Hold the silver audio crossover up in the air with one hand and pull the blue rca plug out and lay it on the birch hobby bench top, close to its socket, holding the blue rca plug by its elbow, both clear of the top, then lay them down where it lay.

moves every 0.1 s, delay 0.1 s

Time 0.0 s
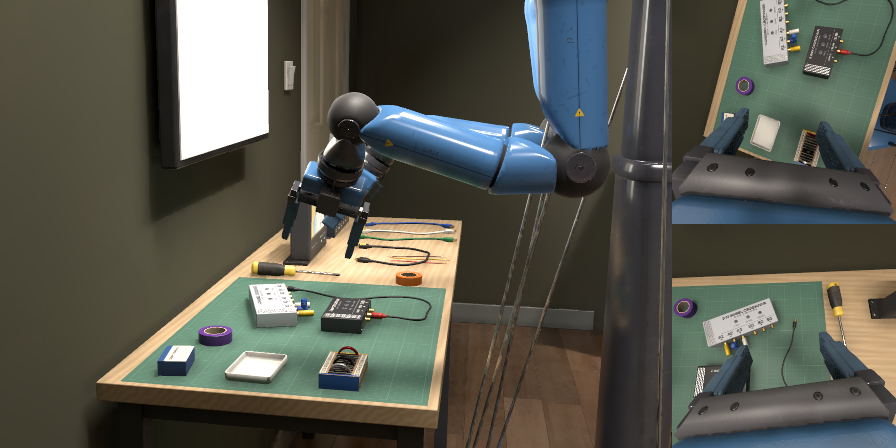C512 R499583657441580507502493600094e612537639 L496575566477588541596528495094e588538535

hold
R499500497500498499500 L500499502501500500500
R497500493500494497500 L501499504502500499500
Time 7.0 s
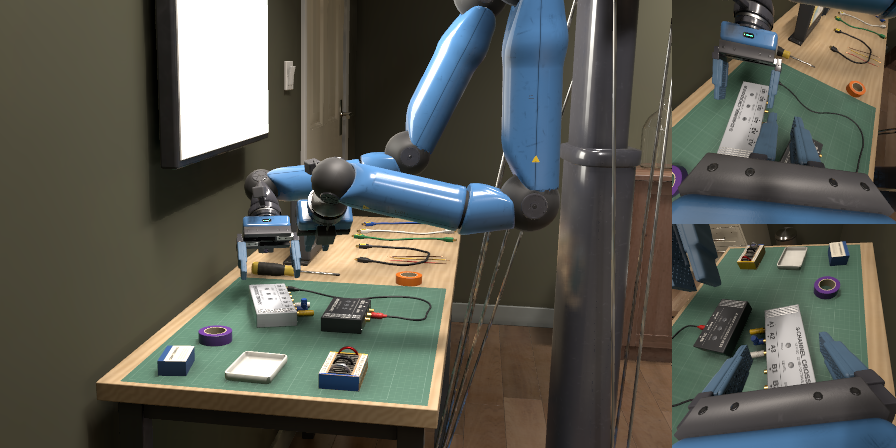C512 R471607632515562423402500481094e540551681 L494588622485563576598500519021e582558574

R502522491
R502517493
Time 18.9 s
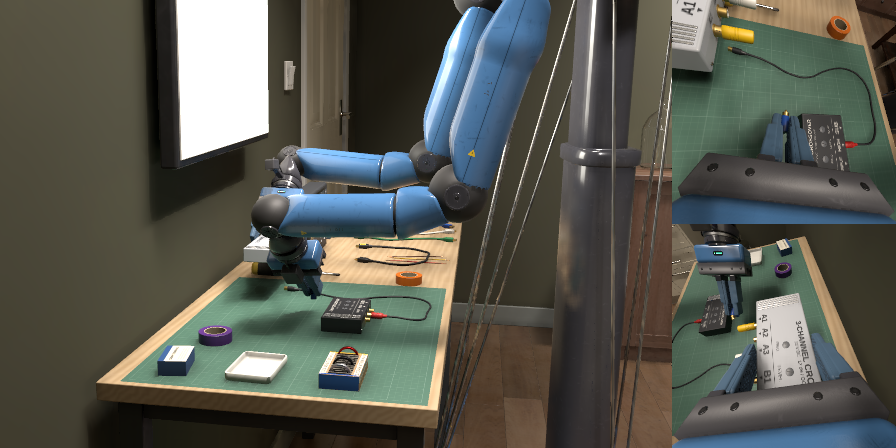C512 R469596665487563423401500516075e554555689 L493612629528575560595488471011e554556578

L502501518489488495500
L503502517489488495500
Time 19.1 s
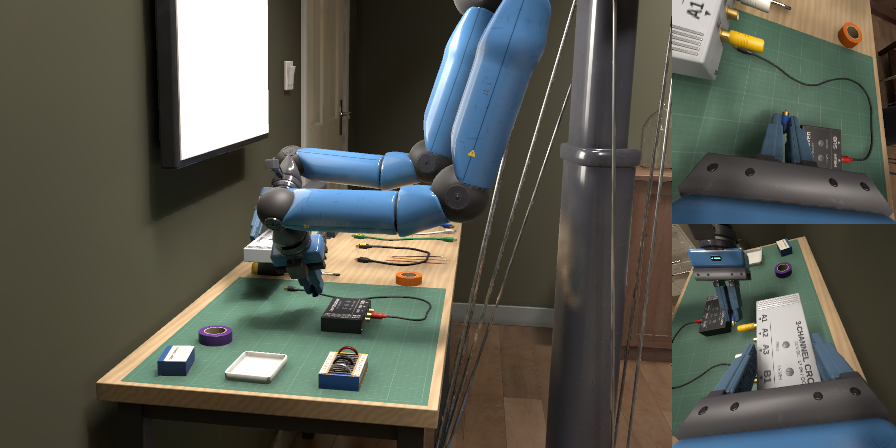C512 R469596665487563423401500516075e554555689 L493612633526578557597482481011e555556580

L503506515491490495500
L503510511493492496500
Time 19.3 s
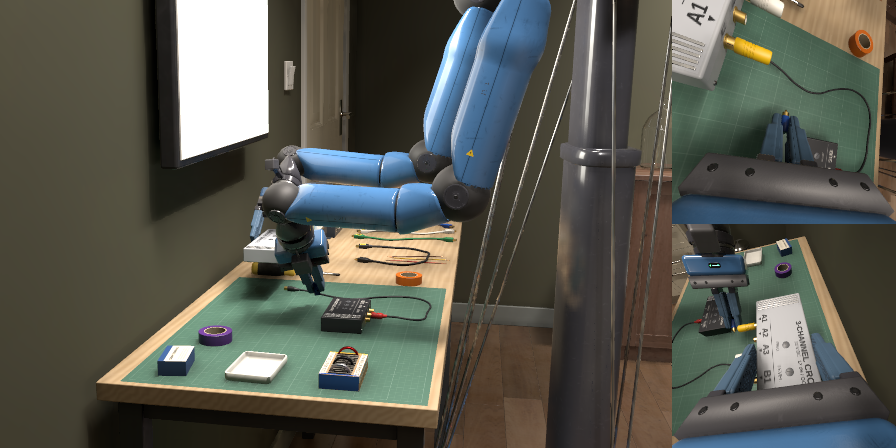C512 R469596665487563423401500516075e554555689 L494613637524582552597477491011e555556581

L502512506
L501513502499499500500
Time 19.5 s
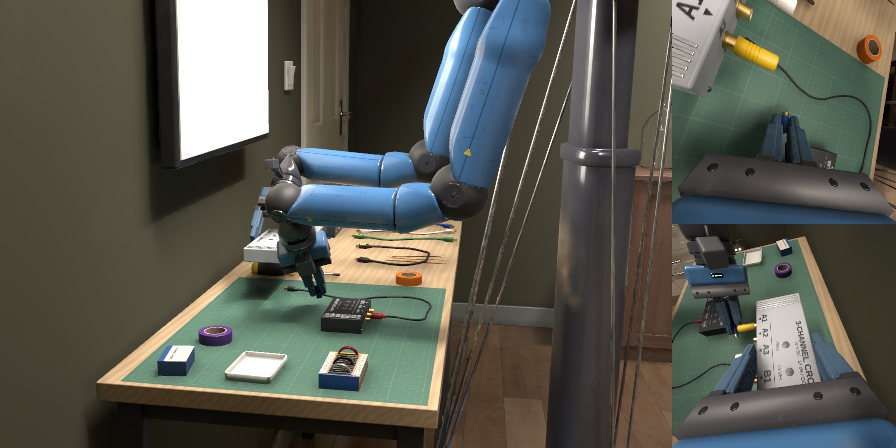C512 R469596666487563423401500516075e554555689 L494616639524583550596474497011e555556582

L500511500
L500507499500500500511
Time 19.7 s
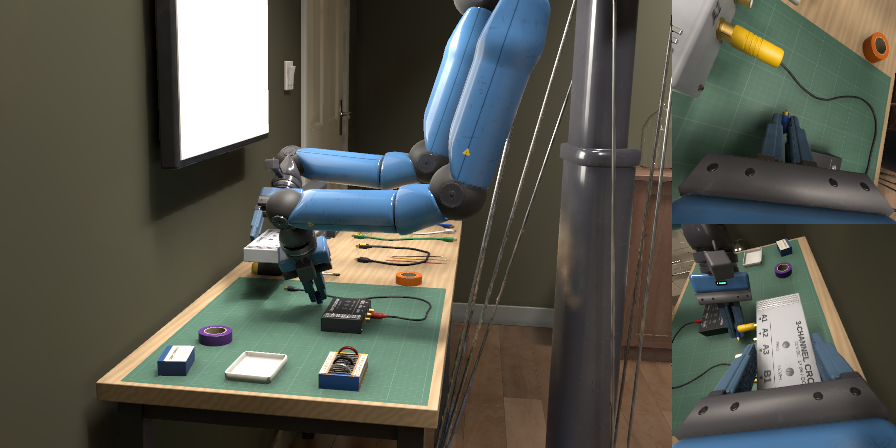C512 R469596665487563423401500516075e554555689 L494619639524584549596474498011e554556583

L500503500
hold
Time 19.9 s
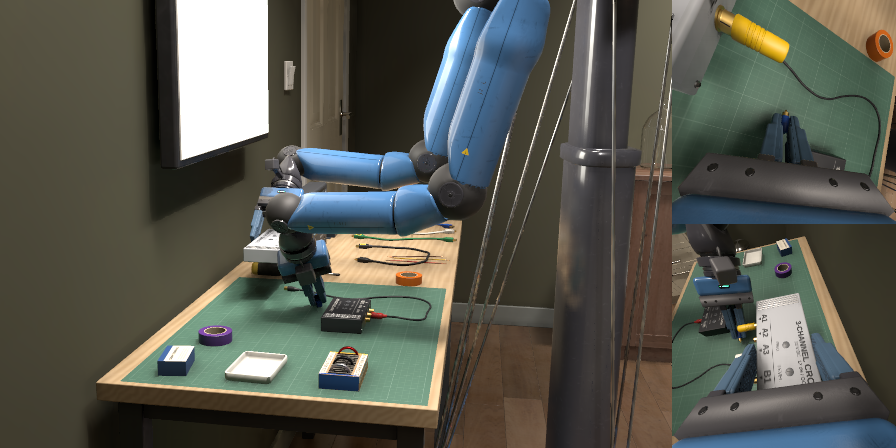C512 R469596665487563423401500516075e554555689 L494620639524584549596474498012e554555583

hold
hold
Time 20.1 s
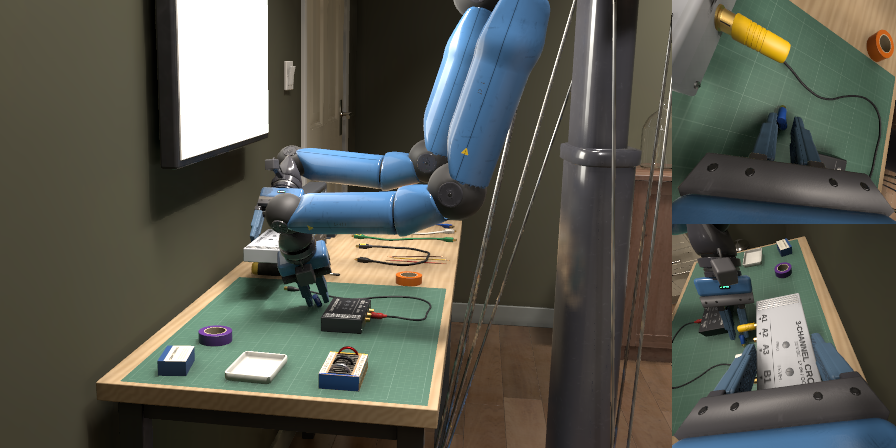C512 R469596665487563423401500516075e554555689 L494620640524584549596474498022e554555583

hold
hold
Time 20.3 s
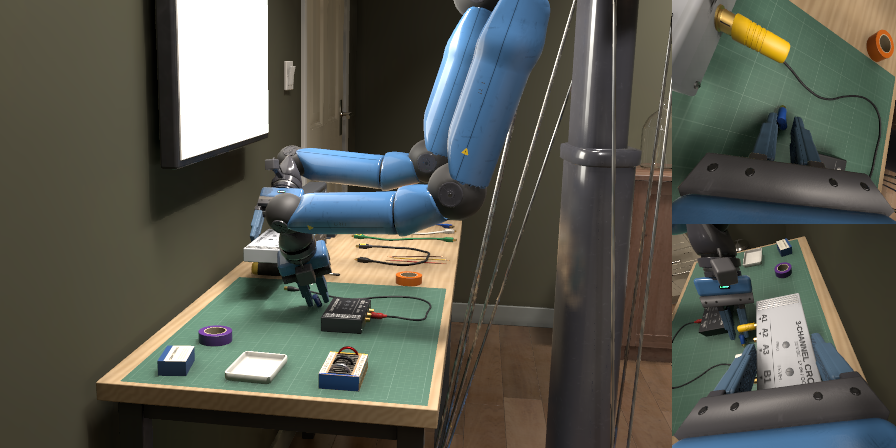C512 R469596665487563423401500516075e554555689 L494620640524584549596474498022e554555583

L502494497
L504487495500499501500
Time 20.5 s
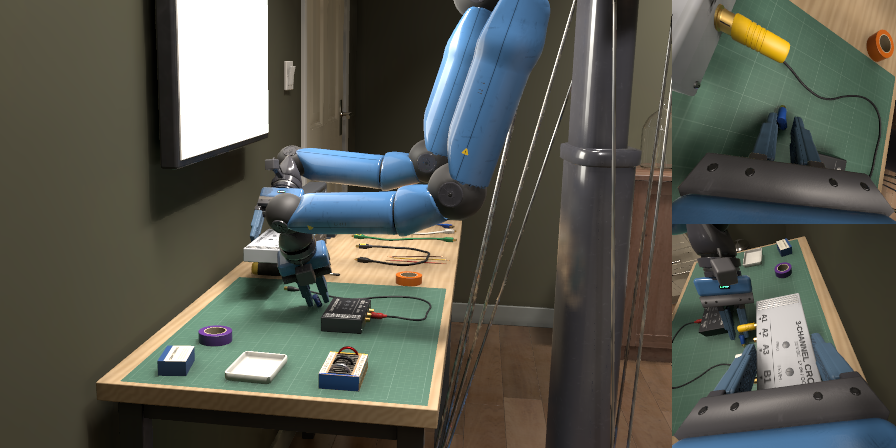C512 R469596665487563423401500516075e554555689 L494620639524584549596474498022e554555583

L507480492502498503500
L510476489504497504538
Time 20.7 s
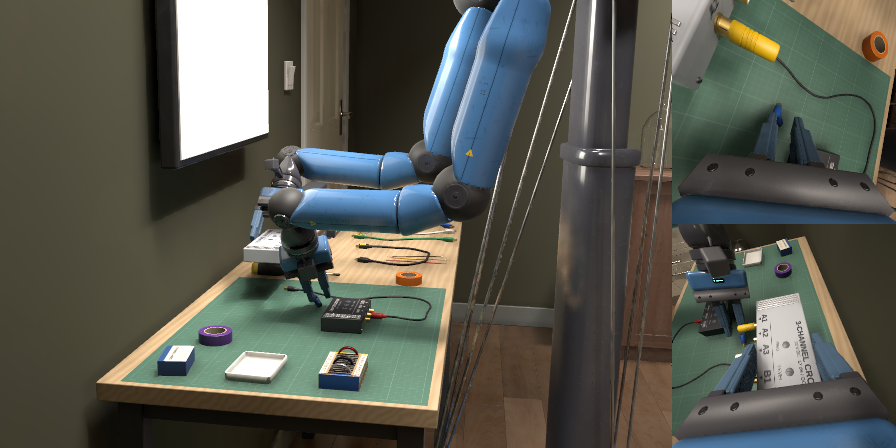C512 R469597666487563423401500516075e554555689 L495616638522584550597475499022e556556582

L514478486507495506500
L517481486509493508500
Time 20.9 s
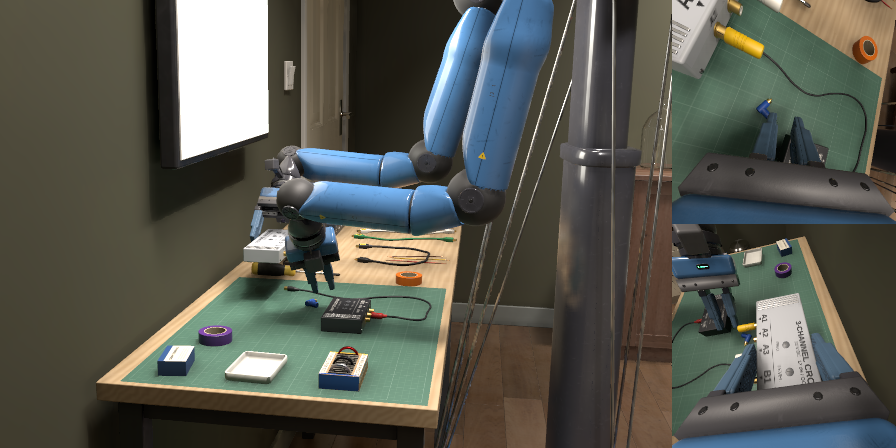C512 R469596666487563423401500516075e554555689 L498611635518583554598479501022e561557579

L519483486510492509500
L519483486510492510500
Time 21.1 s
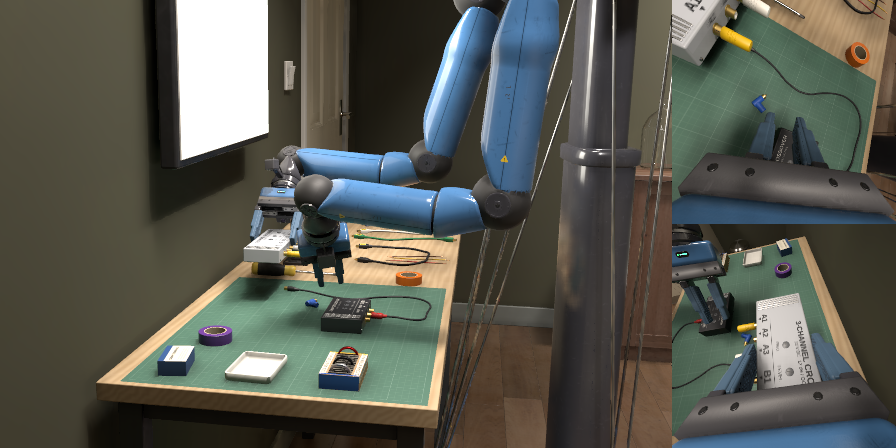C512 R469596665487563423401500516075e554555689 L502607632509579560599485505034e571558576

L518483486509492510500
L517484486509492509500
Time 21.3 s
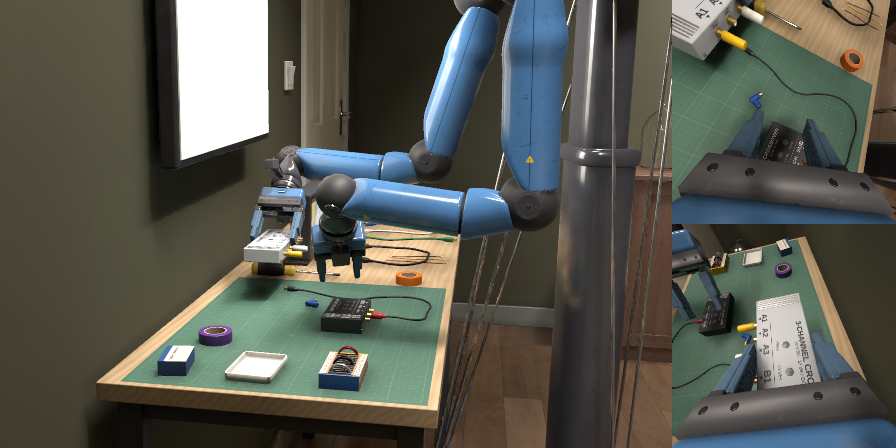C512 R469596665487563423401500516075e554555689 L505604630502576565599490509056e582558573

L514487489508494507500
L510491492506495505500
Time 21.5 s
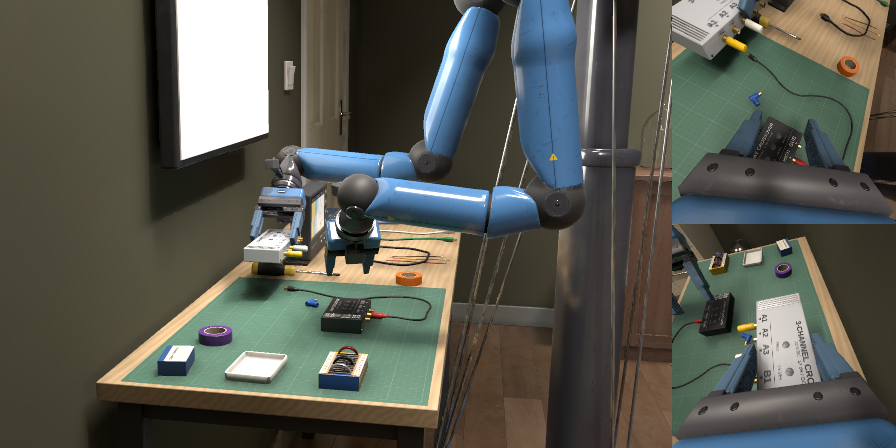C512 R469596665487563423401500516075e554555689 L508601626492571570599496515060e592557572

L505495496
hold
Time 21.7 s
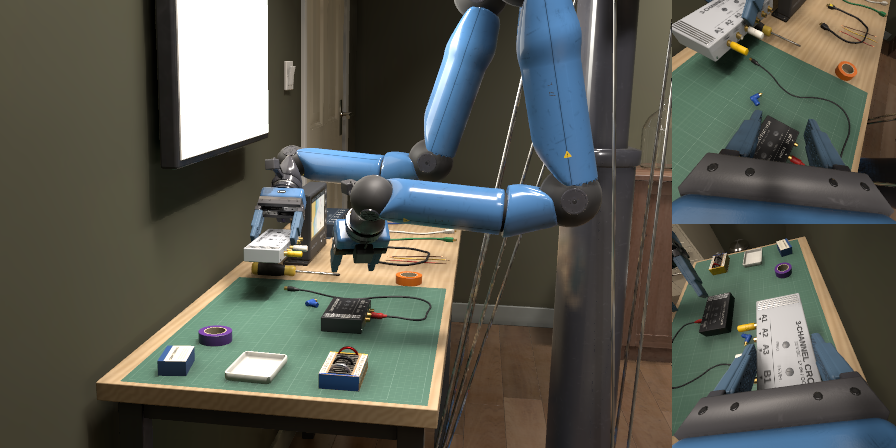C512 R469596665487563423401500516075e554555689 L511598624486567573598500519060e598556572

hold
hold
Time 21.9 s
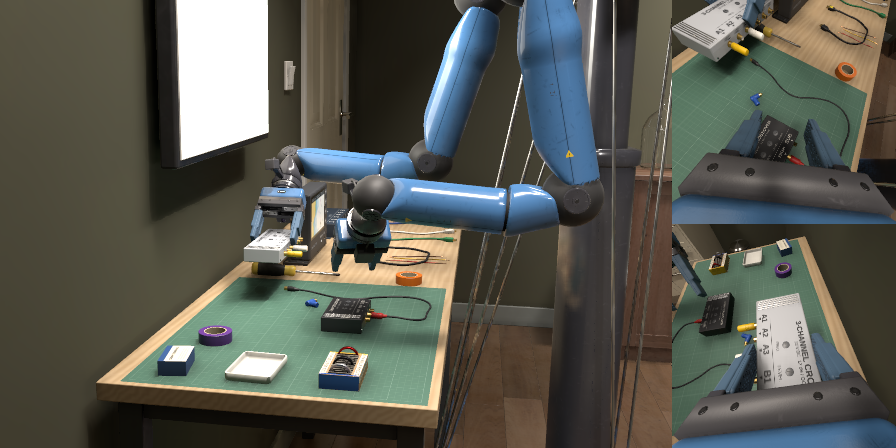C512 R469596665487563423401500516075e554555689 L511598624486567573598500519060e599555572

R502502489500497500500
R503505476500494500500
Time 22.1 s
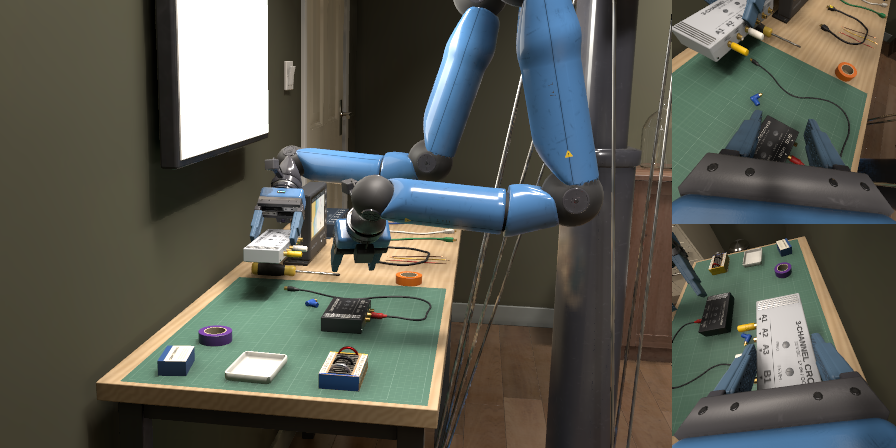C512 R469596665487563423401500516075e554555689 L511598624486567573598500519060e599555572

R503509466500491500500
R503511460500489500500
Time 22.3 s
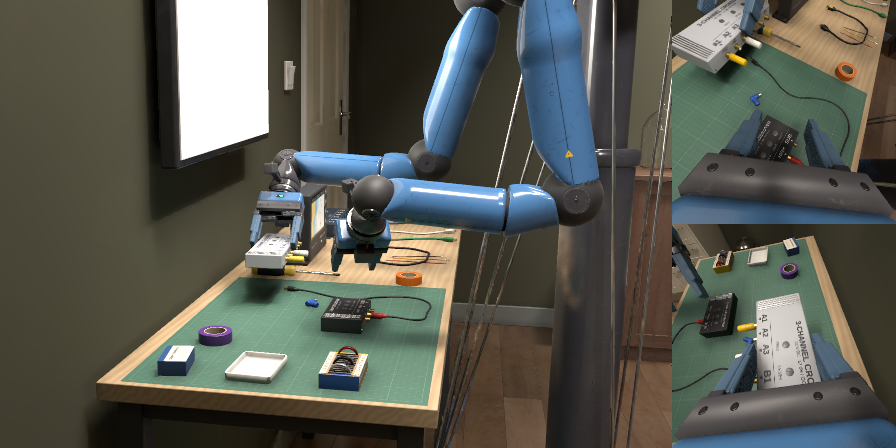C512 R470599658492563423401500510075e553555688 L511598624486567573598500519060e598555572

R503511457500489500500
R504511457500489500500
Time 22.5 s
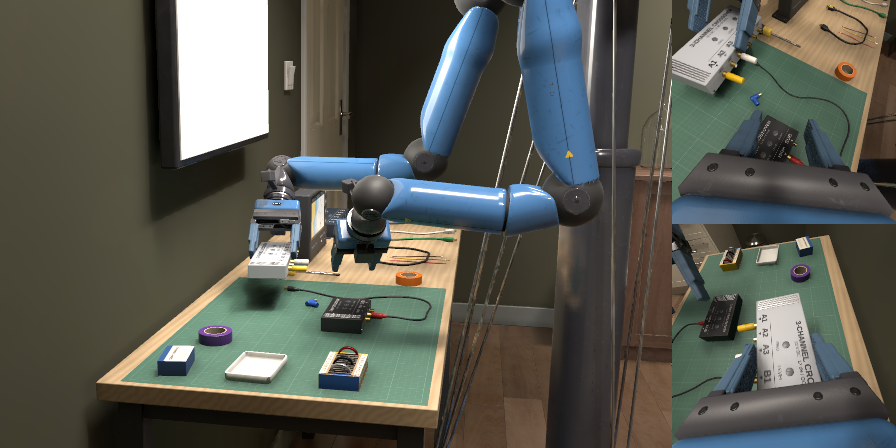C512 R470602649499563422400500501075e551555686 L511598624486567573598500519060e598555572

R504512457499488500500
R504513459499489500500
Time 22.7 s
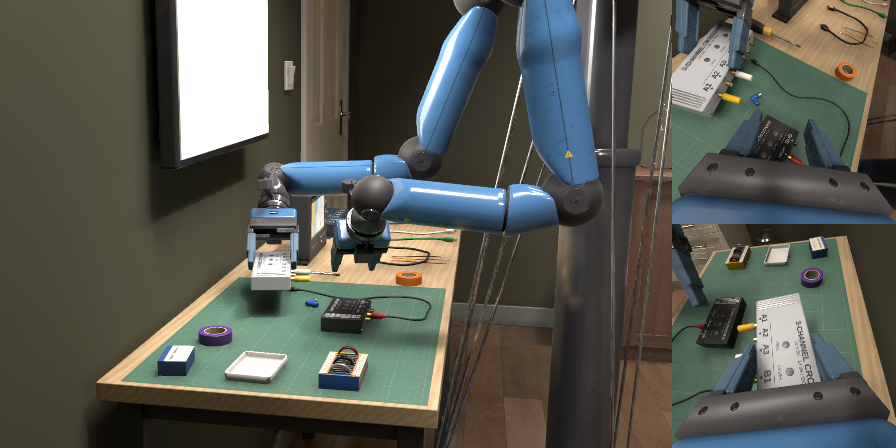C512 R471605639506563423400500492075e548554684 L511598624486567573598500519060e598555572

R502516470500492500500
R501520483500495500500
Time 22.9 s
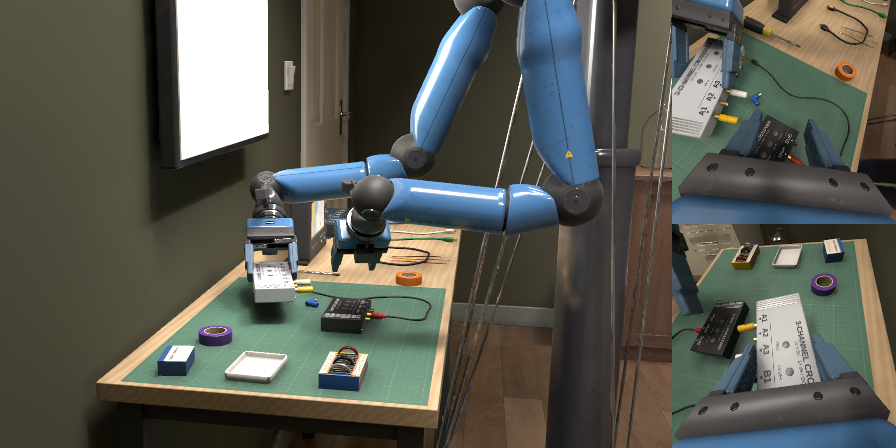C512 R472607632511563423401500486075e543552681 L511598624486567573598500519060e598555572

R501518493
R500514499
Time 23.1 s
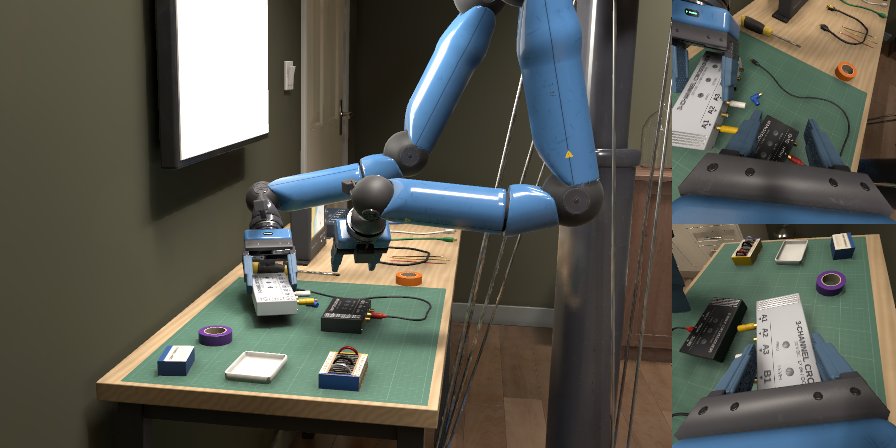C512 R472612628514563423402500482075e540551679 L511598624486567573598500519060e598555572

R500511501
R500508500500500501517
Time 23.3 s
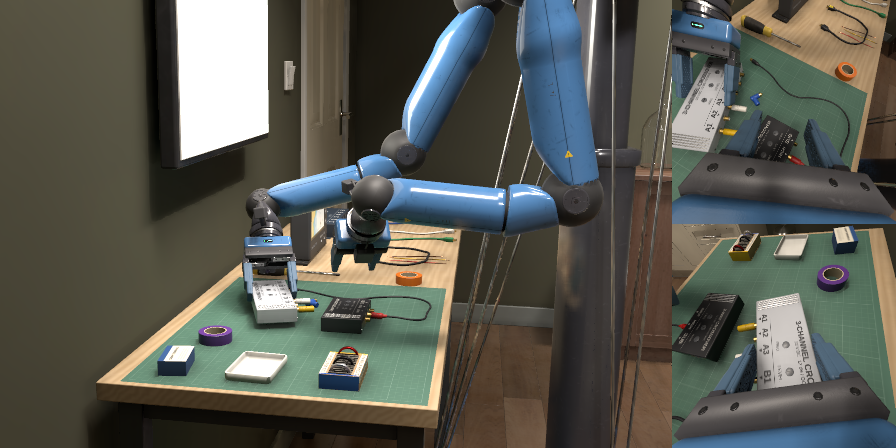C512 R472616628515563423402500481075e538550679 L511598624486567573598500519060e598555572

R500504500
hold
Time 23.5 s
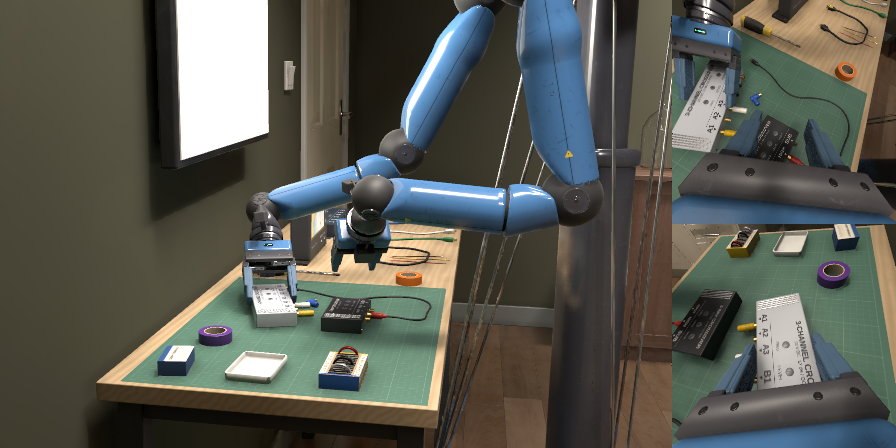C512 R472618628514563423402499481075e537550679 L511598624486567573598500519060e598555572

hold
L500500500
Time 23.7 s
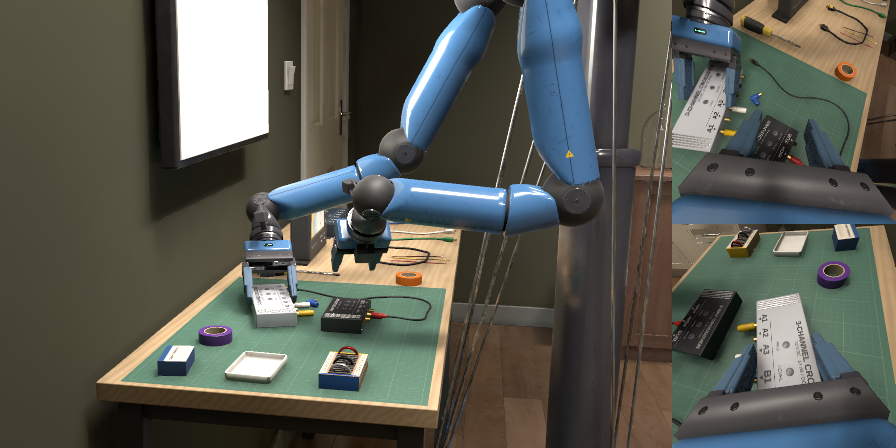C512 R472618628514563423402499481076e537549679 L511598624486567573598500519060e598555572

hold
R501500500
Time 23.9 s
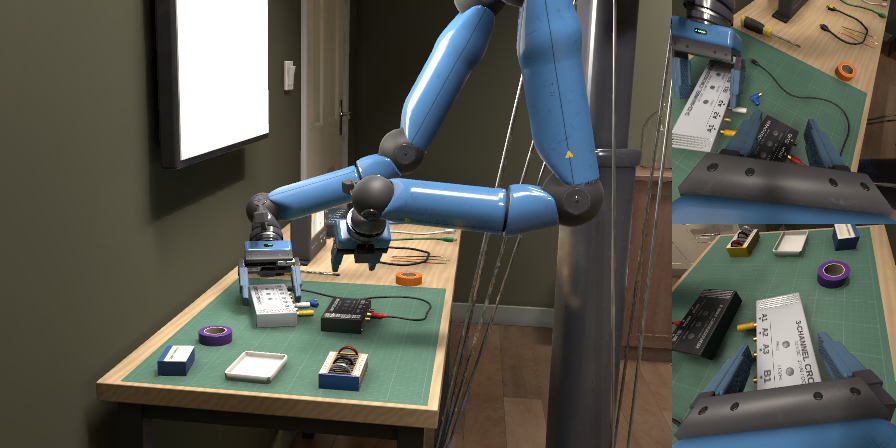C512 R472618628514563423402499481092e537550679 L511598624486567573598500519060e598555572

hold
hold
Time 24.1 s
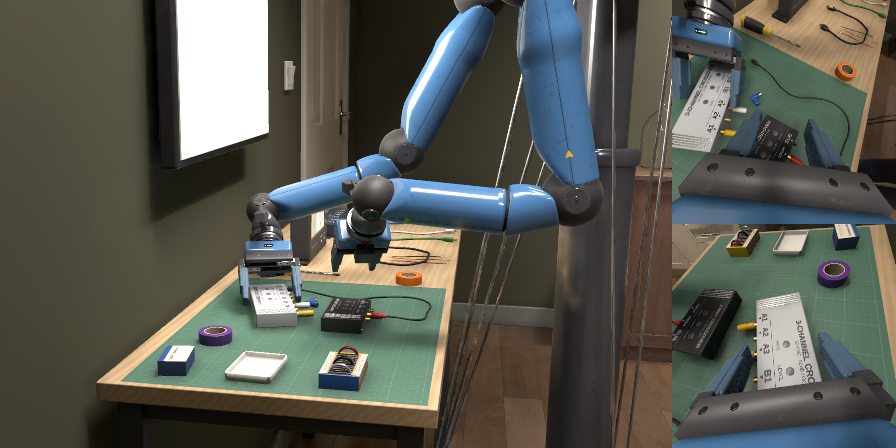C512 R472618628514563423402499482092e537550679 L511598624486567573598500519060e599555572

hold
R499492503501500499500
R498484508
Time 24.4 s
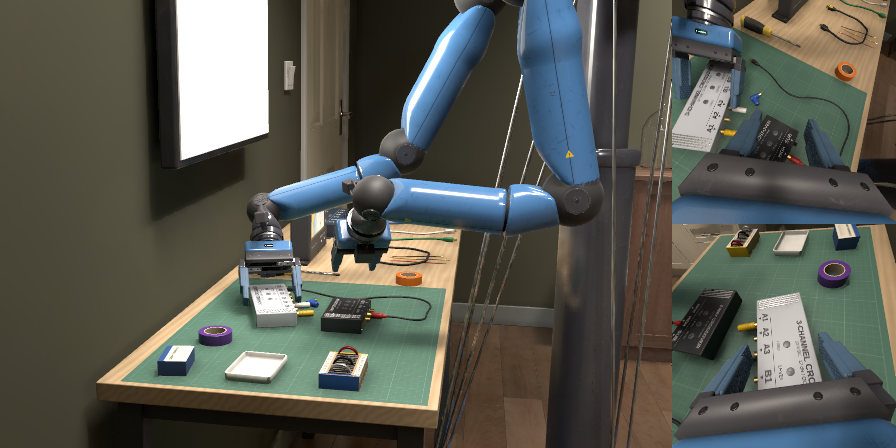C512 R472618628514563423402499482092e537550679 L511598624486567573598500519060e599555572

R499477513
R502471518
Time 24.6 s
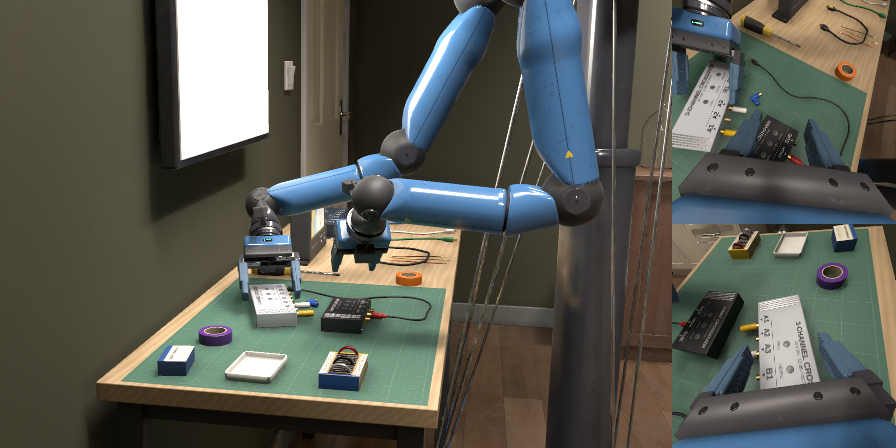C512 R472615629514563424402500482092e538550680 L511598624486567573598500519060e599555572

R504469522
R506470523
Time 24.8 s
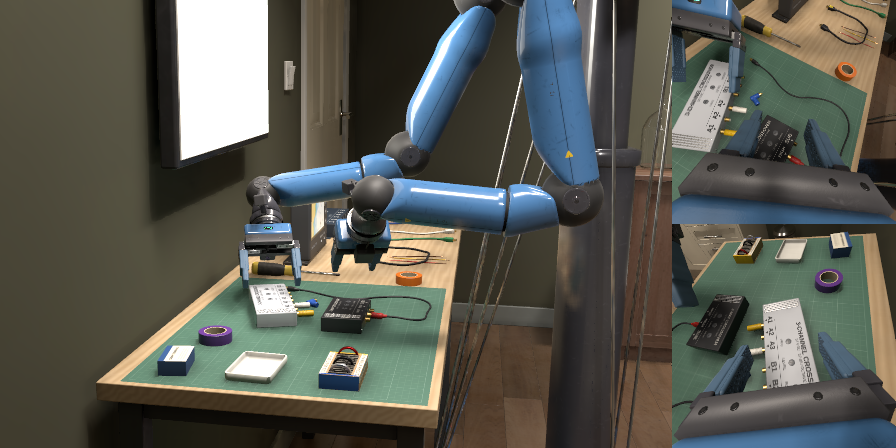C512 R472608633514563424402500482092e541551681 L511598624486567573598500519060e599555572

R505475519
R503482514
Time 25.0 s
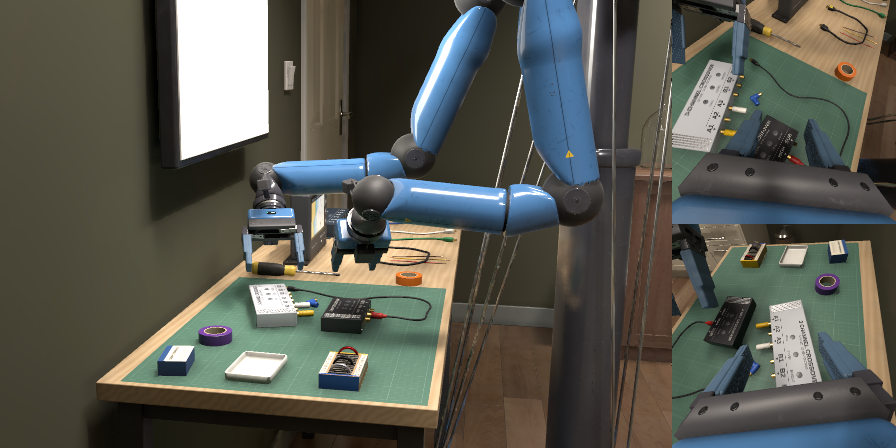C512 R473603637514564424402500482092e544553683 L511598624486567573598500519060e599555572

R502491507
hold
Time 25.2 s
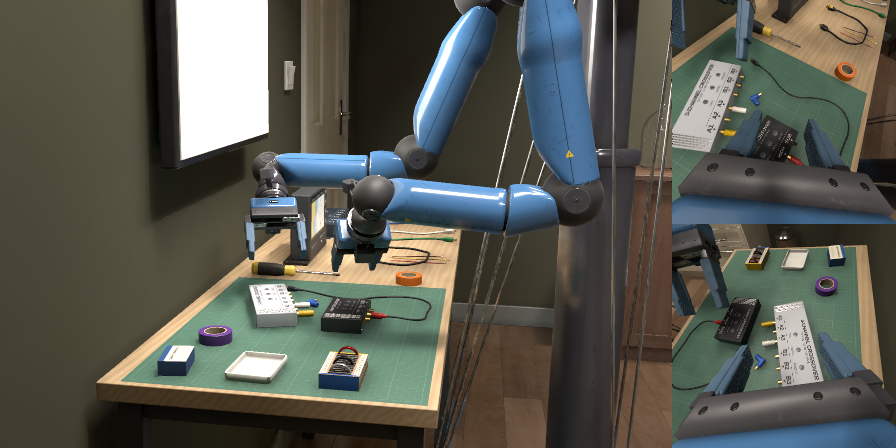C512 R474597642514564424402500482092e545553683 L511598624486567573598500519060e599555572

hold
hold
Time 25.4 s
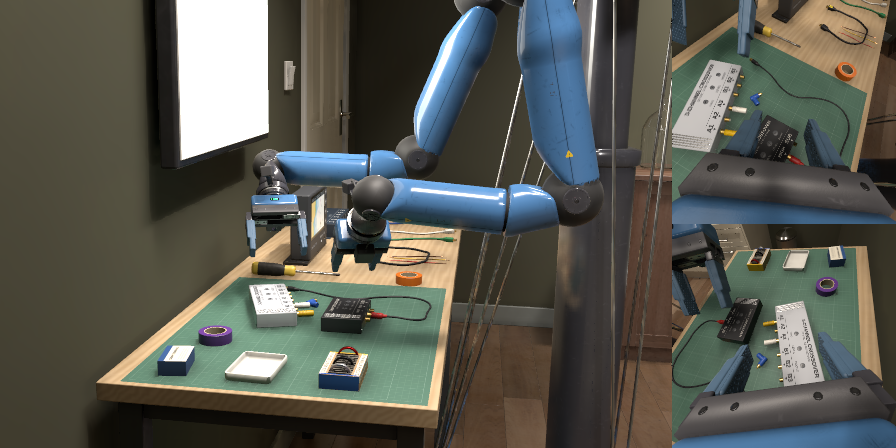C512 R474597642514563424402500482092e545553684 L511598624486567573598500519060e599555572

hold
hold
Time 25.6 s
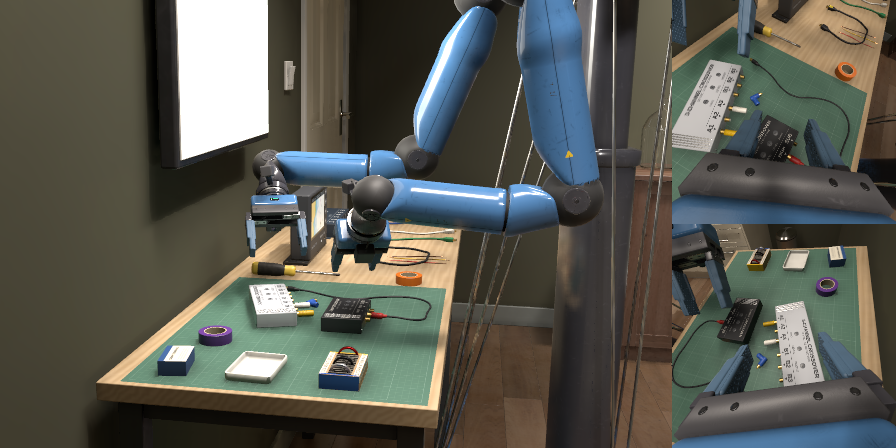C512 R474597642514563424402500482092e545553684 L511598624486567573598500519060e599555572

hold
hold
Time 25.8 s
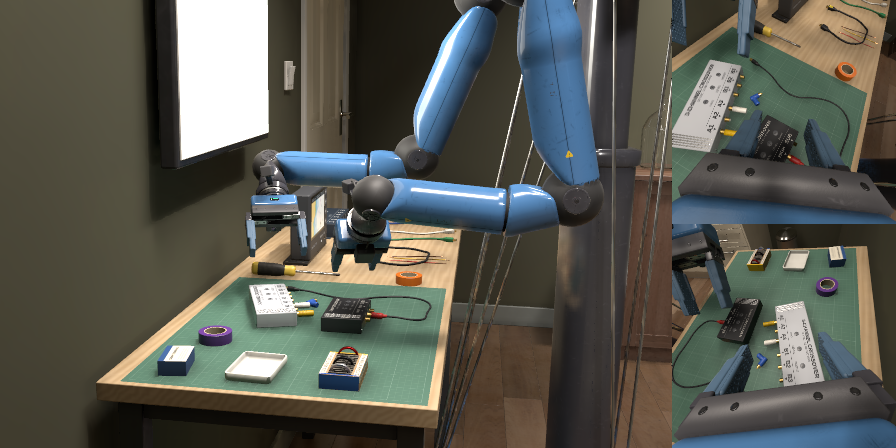C512 R474597642515563424402500482092e545553684 L511598624486567573598500519060e599555572

hold
hold
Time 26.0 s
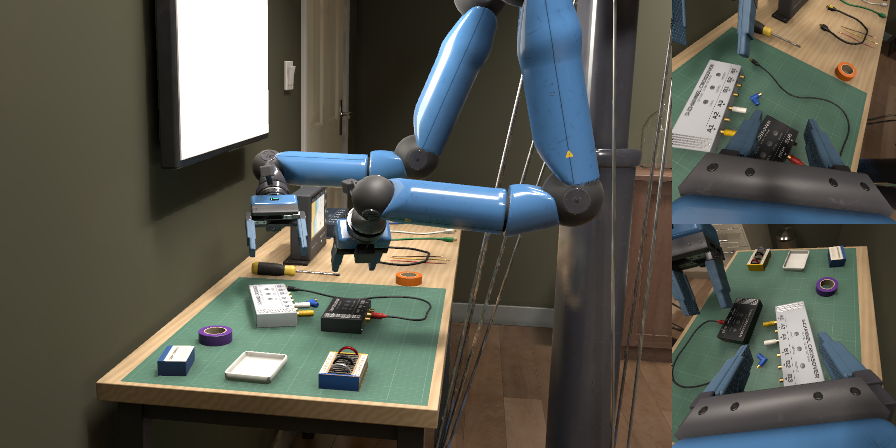C512 R474597642515563424402500482092e545553684 L511598624486567573598500519060e599555572

done
